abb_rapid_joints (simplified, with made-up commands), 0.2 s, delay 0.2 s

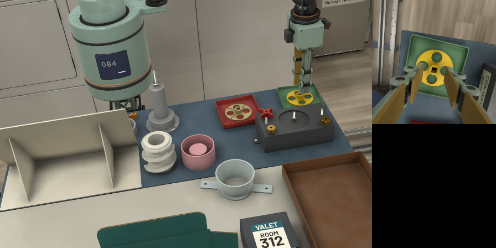R joints -54 48 100 0 32 -37, 500 642 72, 0 0 -100, 100 1 0, 44. Torso joints 157. Camera 1817 169 1037, -78 4 -63, 13 99 -10
MoveAbsJ [-53.8,47.9,100.5,-0.1,31.7,-36.7], v10, fine, tool0;
g_MoveTo 44.0;
Set_torso [156.7];

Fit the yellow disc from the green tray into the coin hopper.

MoveAbsJ [-53.7,50.2,101.3,0.0,28.3,-37.1], v80, fine, tool0;
